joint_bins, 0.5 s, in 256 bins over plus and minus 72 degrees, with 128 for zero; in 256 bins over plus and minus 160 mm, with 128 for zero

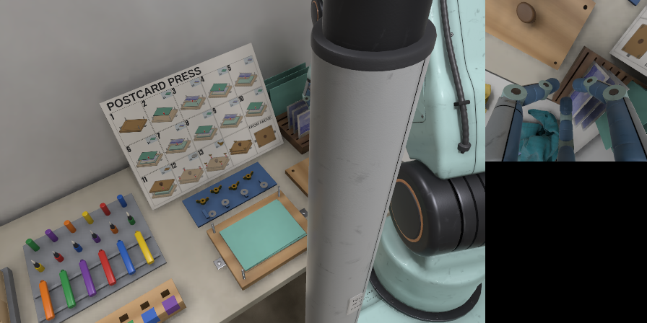R joints 16 31 110 1 38 -23, 436 -131 939, -6 0 -100, 99 11 -6, 22, tips 0 -19 146, 16 9 146, -17 10 146. Torso joints 319. Base. Camera -150 318 1559, 63 -22 -75, -42 -90 -8

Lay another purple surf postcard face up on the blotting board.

130 143 107 131 130 123 39 128 128 128 128 128 128 128 128 128 128 128 128 128
